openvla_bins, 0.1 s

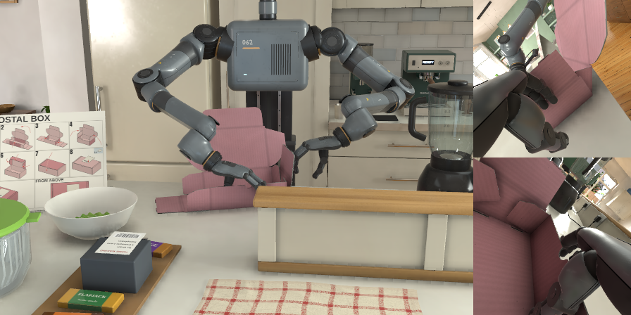R 29 122 1641, 28 94 19, 93 -21 -30, 94, tips 17 -9 122, 28 97 126, 6 107 125, -18 107 121. L 212 40 1729, -33 91 24, 94 31 11, 51, tips 17 -14 124, 27 -80 125, 6 -82 125, -16 -81 121. Base. Camera 1515, -2 -96 -27

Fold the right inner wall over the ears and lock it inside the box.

128 128 128 128 128 128 250 128 128 128 128 128 128 128 128 128 128 128 128 121 126 126 128 128 133 133 128 130 128 128 127 128 128 128 128 128 128 128 128 128 128
